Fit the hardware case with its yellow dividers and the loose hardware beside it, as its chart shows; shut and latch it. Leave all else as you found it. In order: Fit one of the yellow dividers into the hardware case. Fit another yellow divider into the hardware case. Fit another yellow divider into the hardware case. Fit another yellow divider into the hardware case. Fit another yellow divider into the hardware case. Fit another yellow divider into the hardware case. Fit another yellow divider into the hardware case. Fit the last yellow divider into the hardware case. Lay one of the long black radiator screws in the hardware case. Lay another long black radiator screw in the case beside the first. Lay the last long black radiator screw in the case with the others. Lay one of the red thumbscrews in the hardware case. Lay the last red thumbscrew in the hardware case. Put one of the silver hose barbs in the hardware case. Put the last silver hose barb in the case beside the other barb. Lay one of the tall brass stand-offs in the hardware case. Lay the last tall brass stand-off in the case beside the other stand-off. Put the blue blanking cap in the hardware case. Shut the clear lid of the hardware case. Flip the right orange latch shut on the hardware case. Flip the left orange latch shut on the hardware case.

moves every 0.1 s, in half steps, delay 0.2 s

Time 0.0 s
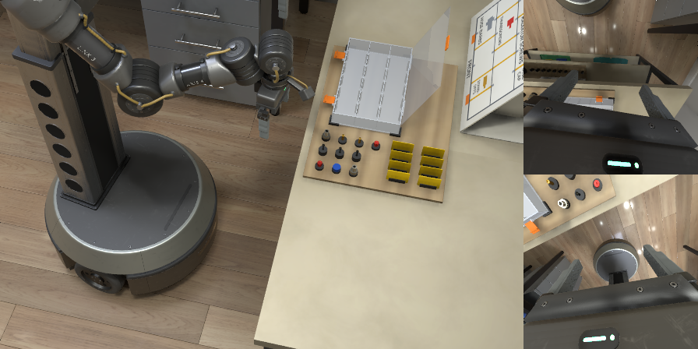C555 R509850537500600500461500408110e435819532 L520846630500600500539500592110e521757687

hold
B500500498
B501500491
B503500481
B505500472
R500502494 L501500496 B506500463
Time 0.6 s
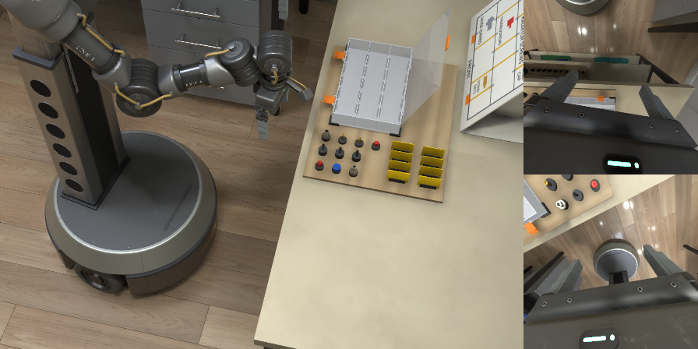C555 R507850534500600500459500409110e433819531 L521846627500600500541500591110e524757683

L501500496 B507500454
B508500447
B510499440
B511499434
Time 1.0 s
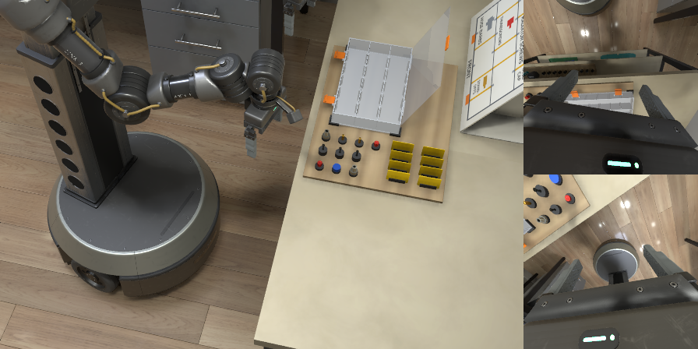C555 R502850521500600500449500414110e429819527 L526846612500600500551500586110e533757671

L500500497 B511499429
R499500499 L500500497 B512499424
B513499421
B513499418
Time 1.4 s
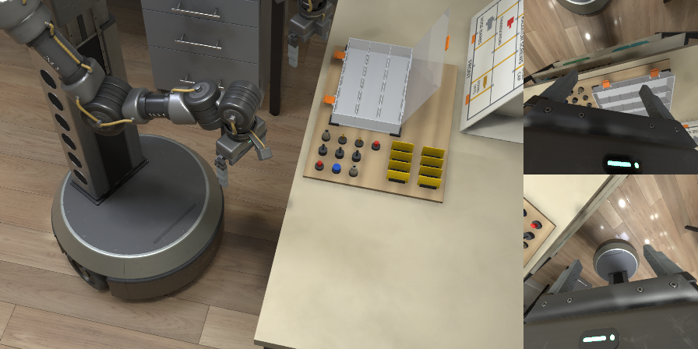C555 R486850495500600500431500428110e415819518 L530846578500600500569500572110e551757631

R499500499 B513499418
B514499417
B513499419
L499500499 B513499420
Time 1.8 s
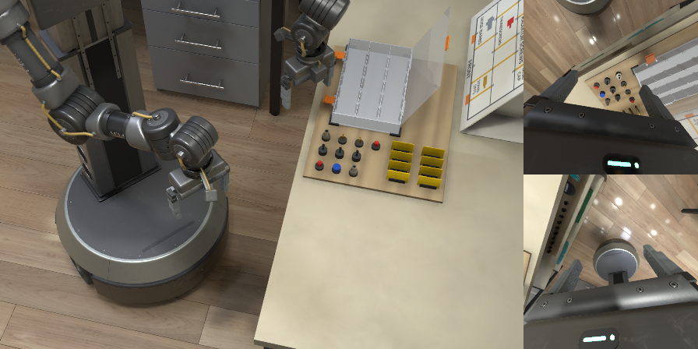C555 R462850473500600500415500447110e399819512 L526846543500600500585500553110e559757588

B512499423
B512499426
B511499431
L500498503 B510499438
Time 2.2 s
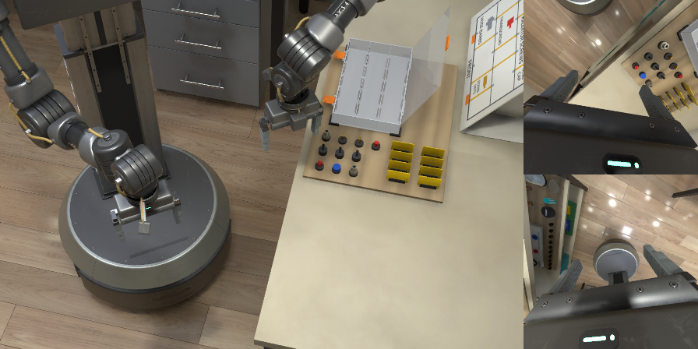C555 R439850460500600500406500465110e388819510 L516846514500600500594500535110e558757557

B509499445
B508499451
B506499459
R501500501 B505500469
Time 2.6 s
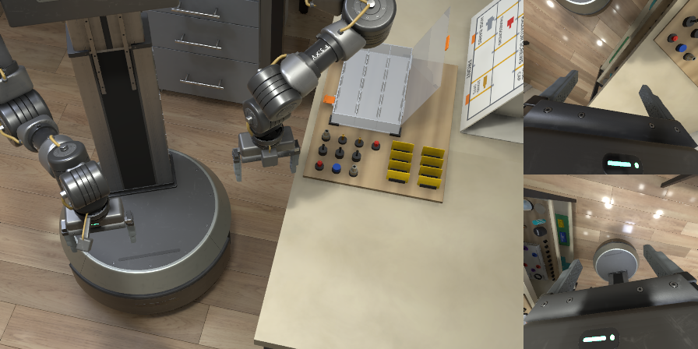C555 R415850451500600500401500484110e372819512 L501846490500600500599500516110e549757519

B504500477
L503500503 B502500486
R503498500
hold
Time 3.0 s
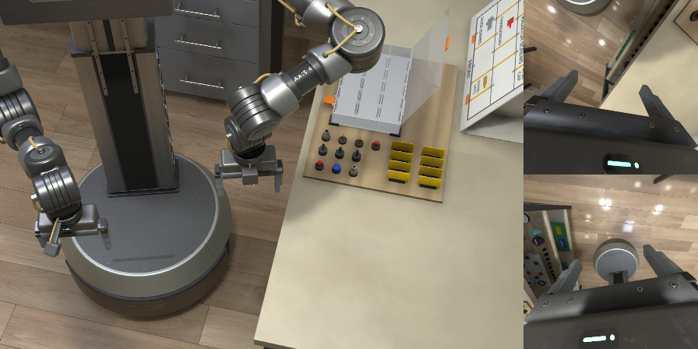C555 R406850449500600500400500492110e368819513 L494846482500600500600500509110e545757507

hold
hold
hold
L511500506500508500494e510486507
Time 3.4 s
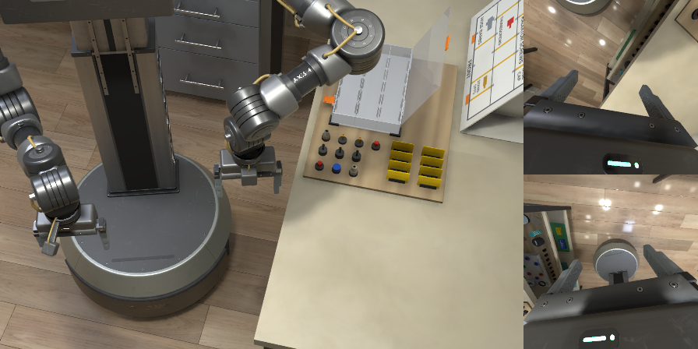C555 R406850449500600500400500492110e368819513 L494846482500600500600500508110e545757507

L527500515500516500476e520476517
L554498530500530500500e537478542
L577500541500542500460e552484567
L593500548500552500500e561484587
